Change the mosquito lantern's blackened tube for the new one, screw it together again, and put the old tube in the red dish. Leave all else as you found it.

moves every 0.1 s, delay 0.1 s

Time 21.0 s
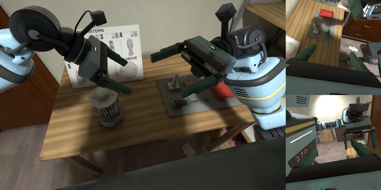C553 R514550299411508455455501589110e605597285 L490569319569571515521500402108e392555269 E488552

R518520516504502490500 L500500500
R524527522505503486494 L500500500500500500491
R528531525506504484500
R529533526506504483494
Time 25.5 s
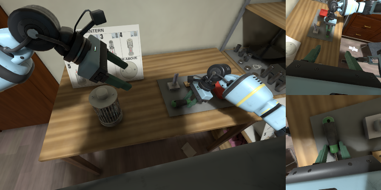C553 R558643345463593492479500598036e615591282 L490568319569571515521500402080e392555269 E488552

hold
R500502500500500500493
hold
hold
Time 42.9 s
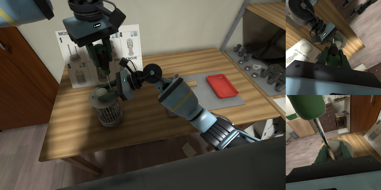C553 R459600325407531480479501598040e566606288 L471564329501600499416500446033e413523280 E488552

L501501500500550500500
L501504501500531500500
L500508500500507501500
L499506499500479500500
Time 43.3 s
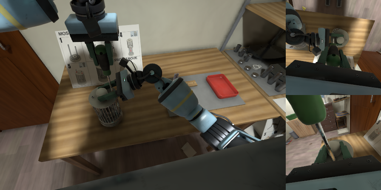C553 R459600325407531480479501598040e566606288 L472566329500600498401499490033e414525281 E488552

L499502499500456500500e497494497
L499501499500447500500
L500501499500445500500
L499501498500445500500
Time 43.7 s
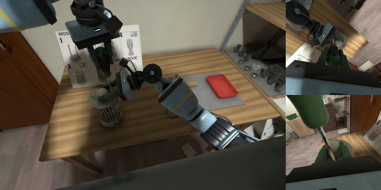C553 R459600325407531480479501598040e566606288 L471566329501600499434500425033e413523280 E488552

L500501498500446499500
L500502498500446499500e497493497
L501502498500446500500
L501502498500445500500
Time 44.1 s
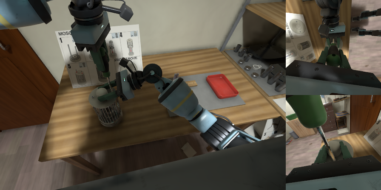C553 R459600325407531480479500598040e566606288 L471565328501600501511501401033e412519278 E488552

L501502498500446499500
R500500500 L500502499499446499500
L501502499499445499500e502492498
L502502499500445499500
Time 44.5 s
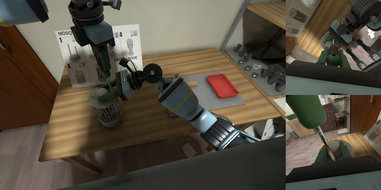C553 R459600325407531480479501598040e566606288 L471566328501600502581501441033e412517278 E488552

L502502499500446500500
L502502499500446499500e503490497
L502502500500446499500
L502502500500446499500
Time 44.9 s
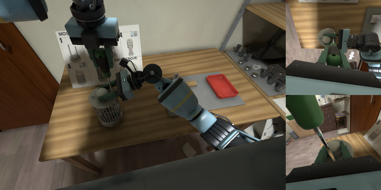C553 R459600325407531480479500598040e566606288 L472566328499600502598500521033e414512277 E488552

L502502500500446500500
L501502501500446499500
L500502501500446499500e505490497
L500502501500446500500
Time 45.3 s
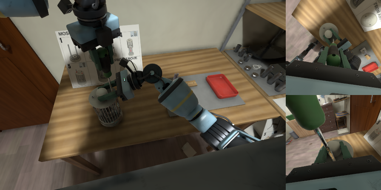C553 R459600325407531480479500598040e566606288 L472565328498600501551500586033e416508276 E488552

L501502501500449500500
L500502500500468500500
L500502500
hold
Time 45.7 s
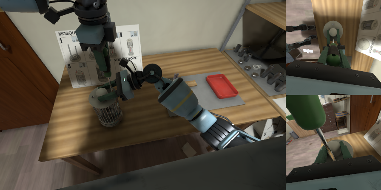C553 R459600325407531480479500598040e566606288 L472565328498600501504500600033e418505275 E488552

hold
L500497500499507500500
L500493500499516500500
L500493499500532500500
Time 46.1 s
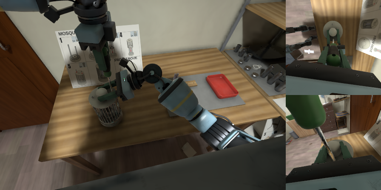C553 R459600325407531480479501598040e566606288 L472564328498600500516501599033e418506275 E488552

L500496499500547500500
L500499499500553500500
L500500499500555500500e495509503
L500500499499554500500
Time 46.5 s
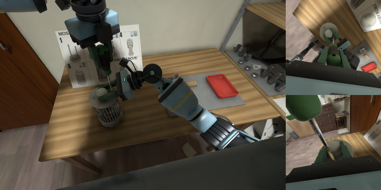C553 R459600325407531480479501598040e566606288 L472563328499600502580500560033e415510276 E488552

L500500499499554500500
L499500500500554500500
L499500500500555500500e496506501
L499500500499554500500
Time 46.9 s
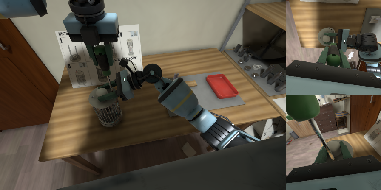C553 R459600325407531480479501598040e566606288 L472564328500600502598500480033e413514277 E488552

L499500500499554500500
L499501500500554500500
L500500500500554500500
L499500501499554500500
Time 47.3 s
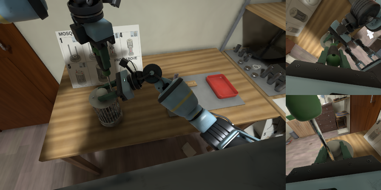C553 R459600325407531480479501598040e566606288 L471564328501600501552500414033e412518278 E488552

L499500501499554500500
L500500501500554500500
L500500501500554500500e501505502
L501500501499554500500
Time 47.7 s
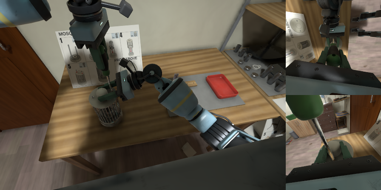C553 R459600325407531480479501598040e566606288 L471564328502600500471500404033e412522279 E488552

L501500501499554501500
L501500501500555500500
L501500501500555500500
L501500501500554500500
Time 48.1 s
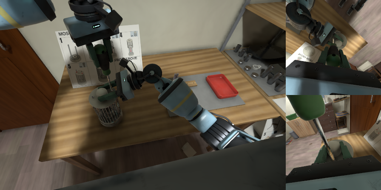C553 R459600325407531480479501598040e566606288 L471564329501600499410500457033e414525281 E488552

L501501500499550501500
L500504500500531501500
L500507500500507500500e499501500
L499505499500478500500e498498499
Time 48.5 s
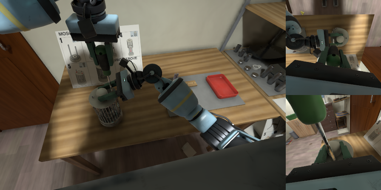C553 R459600325407531480479501598040e566606288 L471566329499600498400500502033e414526281 E488552

L499502499500456500500e497497498
L499501499500447500500
L499501499500446500500
L500501498500446500500
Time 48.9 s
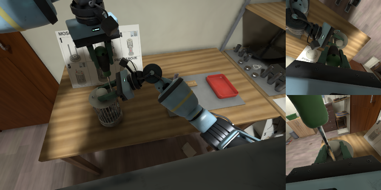C553 R459600325407531480479501598040e566606288 L471566329501600499425500434033e413524280 E488552

L500501498500446500500e498492497
L500502498500446499500
L500502498500446499500
L501502499499446499500
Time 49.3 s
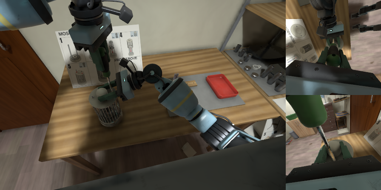C553 R459600325407531480479500598040e566606288 L471566328501600501498501400033e412521279 E488552

L501502499499446499500
L501502498500446499500
L501502498500446499500e500491498
L502502499499445499500
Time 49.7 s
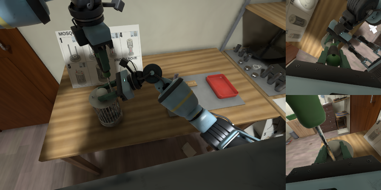C553 R459601325407531480479500598040e566606289 L471566328501600502573501432033e412519278 E488552

L502502499499445500500
L502502499500446500500
L502502499500446499500e503492498
L501502500500446499500
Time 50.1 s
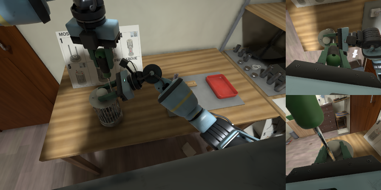C553 R459601325407531480479501598040e566606289 L472566328499600502600501508033e413515277 E488552

L502502501500446499500
L501502501500445499500e507490499
L501502501500446500500
L501502501500446500500
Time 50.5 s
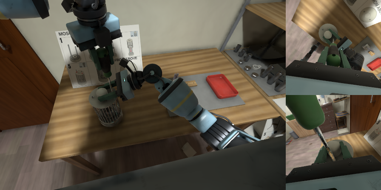C553 R459600325407531480479500598040e566606288 L472565328498600501561500579033e416510276 E488552

L500502501500449500500
L500502500500469500500
L500502500500489500500
hold
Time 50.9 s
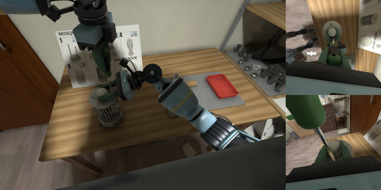C553 R459600325407531480479500598040e566606288 L472565328498600501516500599033e417508276 E488552

hold
L500497500500507500500
L500493500499517500500
L500493499499533500500
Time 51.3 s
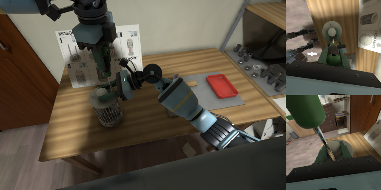C553 R459600325407531480479501598040e566606288 L472564328498600500528500596033e417508276 E488552

L500497499500547500500
L500499499500553500500e495506501
L500500499500554500500
L500499499500554500500
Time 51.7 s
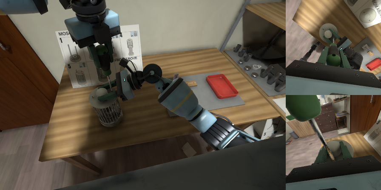C553 R459600325407531480479501598040e566606288 L472564328499600502587500549033e415511276 E488552

L499500499499554500500
L499500500499554500500
L499501500499554500500
L499500500500554500500
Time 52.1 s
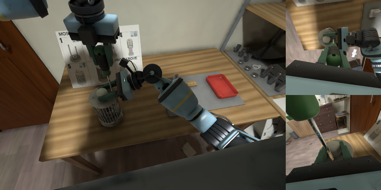C553 R459600325407531480479501598040e566606288 L472564328500600501595500469033e413516278 E488552

L500500500500554500500e499506502
L499500501500554500500
L499500501499554500500
L499500501499554500500
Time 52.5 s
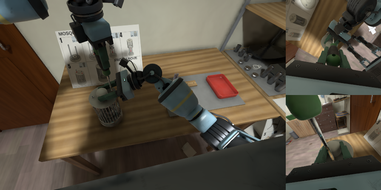C553 R459600325407531480479501598040e566606288 L471564328501600501541500409033e412519278 E488552

L500500501500554500500
L500500501500554500500
L500500501499555501500
L501500501499555500500e503503502
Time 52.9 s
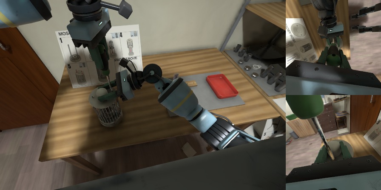C553 R459600325407531480479501598040e566606288 L471564328501600499460500408033e413523280 E488552

L501500501499554500500
L501499500500554500500
L501500500500554500500
L501500501500555501500
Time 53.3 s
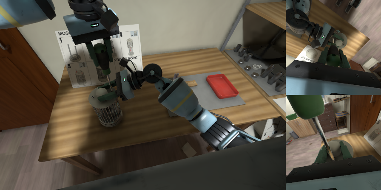C553 R459600325407531480479501598040e566606288 L471563329500600498405500468033e414525280 E488552

L501501501500551501500
L501504500500530500500
L500508500499507500500
L499506500500479500500
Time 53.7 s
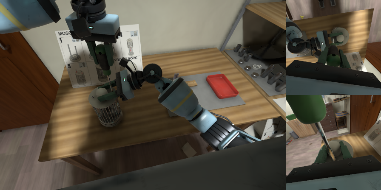C553 R459600325407531480479501598040e566606288 L472565329499600498401500514033e414527281 E488552

L499502499500456500500e498494498
L499501499500447500500
L499501499500446500500
L499501499500445500500
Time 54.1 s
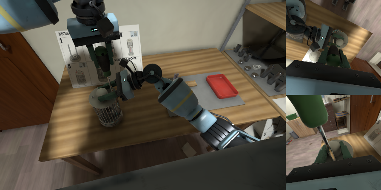C553 R459600325407531480479501598040e566606288 L471566329500600499417500444033e413525281 E488552

L499502498500445500500
L500502498500446500500
L500502498500446500500
L500502498500446499500e498491497
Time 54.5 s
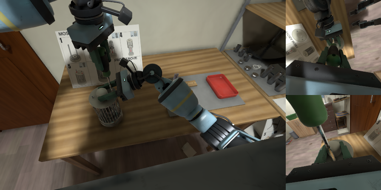C553 R459600325407531480479501598040e566606288 L471566328501600500486500401033e412523280 E488552

L500502498500445499500
L501502498500445500500
L502502499499445500500
L501502499499446499500
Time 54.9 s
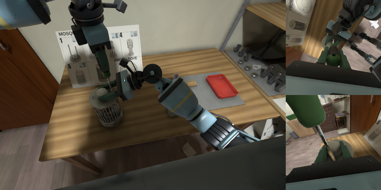C553 R459600325407531480479501598040e566606288 L471566328500600502565501424033e412520279 E488552

L501502499500446499500
L501502499500446499500
L502502500500446499500e504490498
L502502500500445500500
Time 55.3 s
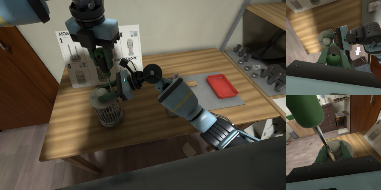C553 R459600325407531480479501598040e566606288 L472565328500600502600500496033e413516277 E488552

L502502500500445500500
L501502500500446499500
L501502501500446499500
L501502501500446500500
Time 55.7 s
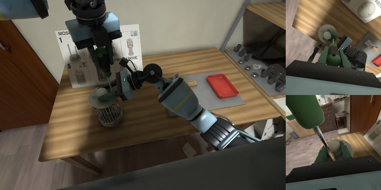C553 R459600325407531480479500598040e566606288 L472565328499600501570500571033e415512277 E488552

L501502501500449500500e506490498
L500502500500468500500
hold
hold
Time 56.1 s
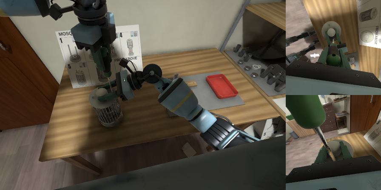C553 R459600325407531480479501598040e566606288 L472565329498600501528500596033e416509276 E488552

hold
L500497500500507500500
L500493500499517500500
L500493500499533500500
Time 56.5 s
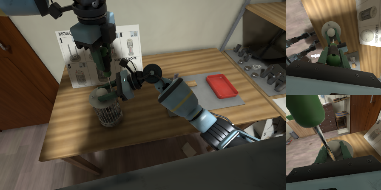C553 R459600325407531480479501598040e566606288 L472564328498600500539500592033e416509276 E488552

L500497499500547500500
L500499499500552500500
L500500499500554500500
L500500499500554500500
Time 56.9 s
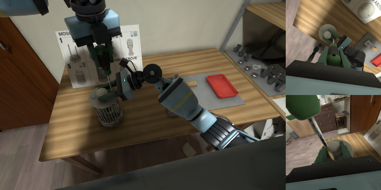C553 R459600325407531480479501598040e566606288 L472563328499600502592500539033e414513277 E488552

L499500499499554500500
L499500500499554500500e498505501
L499500500500554500500
L499499500500555500500
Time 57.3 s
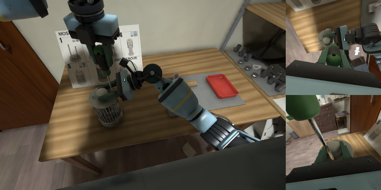C553 R459600325407531480479501598040e566606288 L472563328500600502591500458033e413516277 E488552

L499500501499555500500
L499500501499554500500
L500500500500554500500
L500500501500554500500
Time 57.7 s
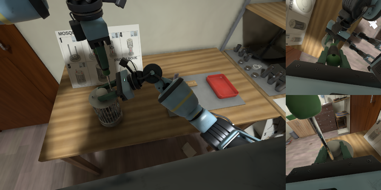C553 R459600325407531480479501598040e566606288 L471563328501600501529500404033e412520279 E488552

L500500501499554500500
L500500501499554500500
L500500501500554500500e502504502
L500500501500554500500
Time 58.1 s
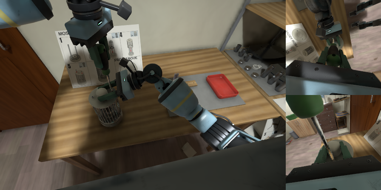C553 R459600325407531480479501598040e566606288 L471563328501600499449500414033e413524280 E488552

L501500501500554500500
L501501501500554501500
L501500500500554501500
L501500500499554500500
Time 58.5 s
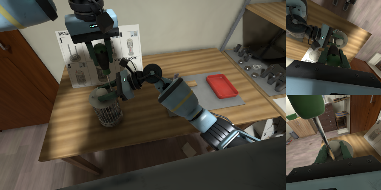C553 R459600325407531480479501598040e566606288 L471563329500600499402500480033e414526281 E488552

L501501500499551500500e502501501
L501504500500531500500
L500507500500507500500
L499505500500479500500
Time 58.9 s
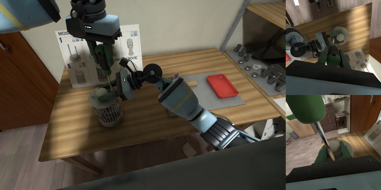C553 R459600325407531480479501598040e566606288 L472565329499600498403500526033e414527281 E488552

L499502500500456500500
L499501499500447500500
L499501499500446500500
L499501499500446500500
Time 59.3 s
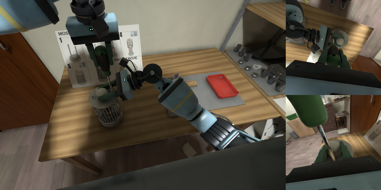C553 R459600325407531480479501598040e566606288 L471565329500600499411500454033e413526281 E488552

L499502499500446500500
L500502498500446500500e497494497
L500502498500446500500
L500502498500446500500
